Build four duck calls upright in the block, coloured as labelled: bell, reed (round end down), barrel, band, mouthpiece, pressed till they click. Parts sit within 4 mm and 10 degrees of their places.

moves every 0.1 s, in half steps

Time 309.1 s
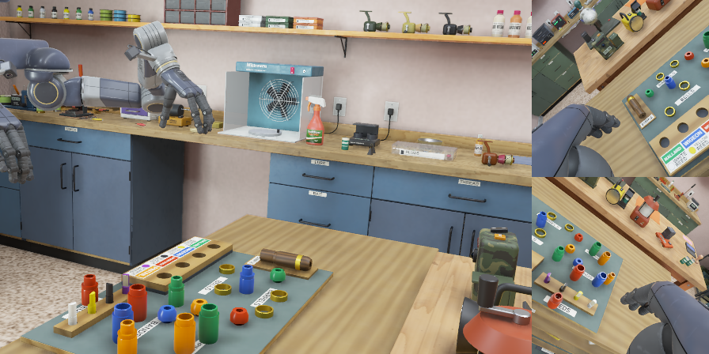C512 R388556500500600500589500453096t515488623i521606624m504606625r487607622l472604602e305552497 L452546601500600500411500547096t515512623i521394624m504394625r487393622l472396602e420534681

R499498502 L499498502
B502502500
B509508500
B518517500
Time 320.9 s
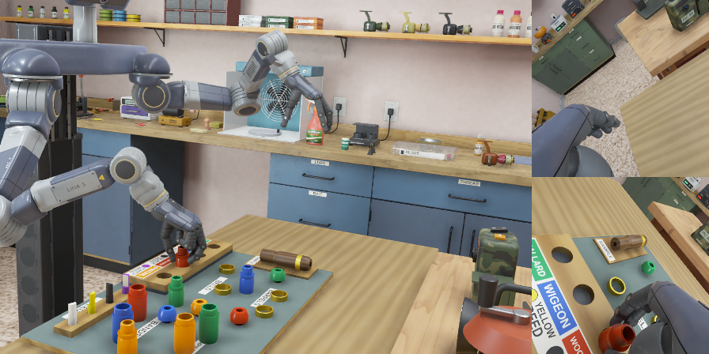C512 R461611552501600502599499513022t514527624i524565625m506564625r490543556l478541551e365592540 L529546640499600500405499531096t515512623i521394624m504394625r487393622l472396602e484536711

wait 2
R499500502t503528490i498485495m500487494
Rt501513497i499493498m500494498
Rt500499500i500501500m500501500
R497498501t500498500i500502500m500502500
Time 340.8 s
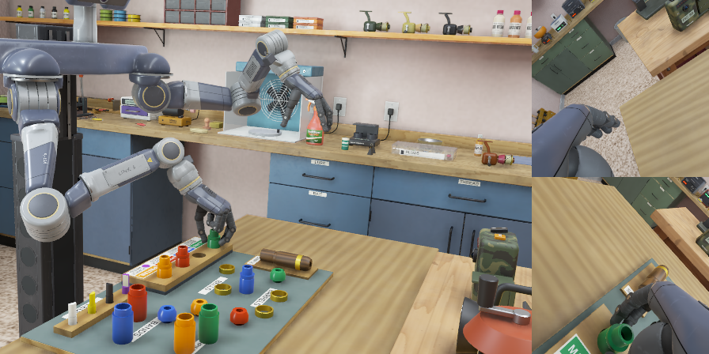C512 R475611585501600501600499495029t514524624i524568625m507567626r490543556l478542551e390588542 L529546640499600500405499531096t515512623i521394624m504394625r487393622l472396602e484536711

Rt501495500i500506500m500507500r500499502l500499501
Rt501497500i500504500m500505500r500498506l501498505
Rt500499500r500498504l500499503
Rr500497504l501498505
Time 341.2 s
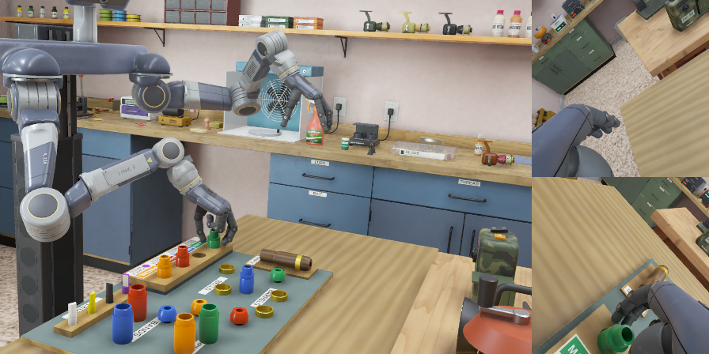C512 R475611585501600501600499495037t515520624i524572625m507572626r490541560l478541555e390588542 L529545640499600500405499531096t515512623i521394624m504394625r487393622l472396602e484536711

Rr500498504l500499504
Rt500499500i500502500m500501500
R497488501t500497500i500504500m500503500
R497472501r500500502l501500501
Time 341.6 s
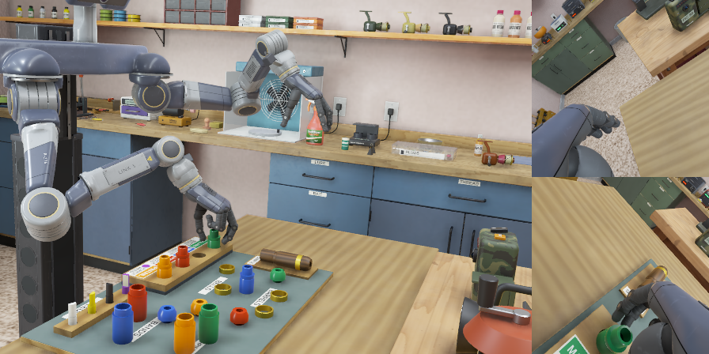C512 R475609585501600501600499495040t515519624i524575625m507574626r490539564l478539558e390588541 L529546640499600500405499531096t515512623i521394624m504394625r487393622l472396602e484536711

R499454497i500502500l501500501
R502442494r500501501
R510446475r500501501
R521462449
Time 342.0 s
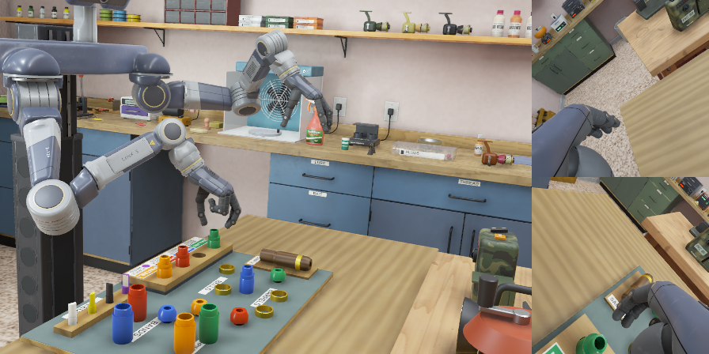C512 R477598581501600501600499495043t515518624i524576625m507575626r490540566l479539559e395583539 L529546640499600500405499531096t515512623i521394624m504394625r487393622l472396602e484536711

R529480426e498474474
R534494414e491476474
R536504408500500500500
R537510407
